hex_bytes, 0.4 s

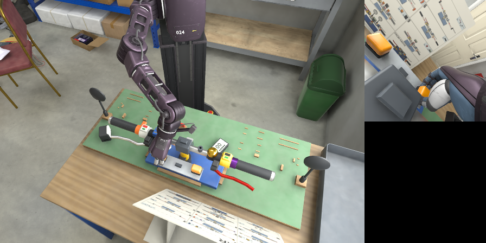R -107 762 406, -13 97 21, -39 15 -91, 18, tips 9 24 104, 19 54 105, 4 54 104, -8 36 47, -19 36 43. Base. Camera 1725, -4 80 59, 100 5 0

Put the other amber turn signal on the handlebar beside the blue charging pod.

7E37F17B1800800800F637FF7F182880681381780381281E800800800800800800800800800
